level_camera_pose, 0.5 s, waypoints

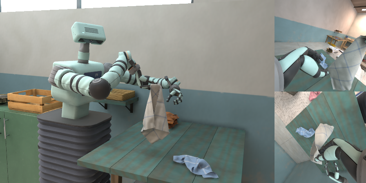R 92 173 1275, 97 15 -21, -14 99 6, 0, tips 11 33 106, 18 41 105, 3 43 107. L 201 281 1409, -58 48 -66, -76 0 65, 32, tips 13 -17 105, 18 -61 105, 3 -62 106. Base. Camera 1324, 0 16 99, 100 -3 0
R523543569597515479486599506000t500500500i500500500m500500500 L550570602442548434424500565032t500500500i500500500m500500500 B500500500

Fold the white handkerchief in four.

R519541573599515505485599502000t503515496i498491496m500495497 L551570602436548440431500573018t500491499i500507499m500505499 B500500499
